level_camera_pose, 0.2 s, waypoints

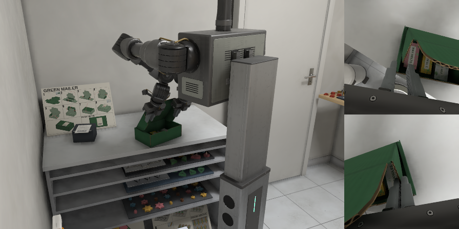R 16 594 1627, -34 86 38, 80 5 59, 2. L -128 562 1471, -34 85 40, 75 -1 66, 20. Base. Camera 728, 0 34 94, 100 1 0
R504649657466586538580505559002 L468641618466585540575499566020 B500500500

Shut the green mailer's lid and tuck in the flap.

R504649657468587538580504559000 L460640611470586542575494566060
